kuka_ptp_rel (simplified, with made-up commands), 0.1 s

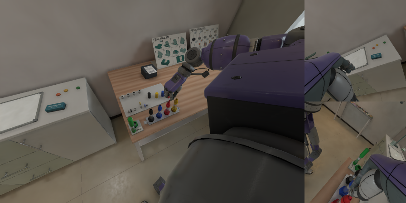R joints 79 100 -86 108 129 -58 -88, 289 -389 164, 0 0 -100, 23 97 0, 0, tips 14 39 125, 17 50 125, 6 43 73, -10 40 65. L joints 96 60 -38 117 73 -106 44, 447 264 445, 0 0 -100, -100 0 0, 96, tips 15 12 123, 21 -106 124, 4 -106 125, -13 -107 122. Torso joints 497. Base. Head -45 50. Camera 103 -54 578, 45 -45 -77, -71 -71 0

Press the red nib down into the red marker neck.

R: PTP_REL {A1 -0.19, A2 -0.17, A3 -0.25, A4 -0.15, A5 0.04, A6 0.35, A7 -0.29}
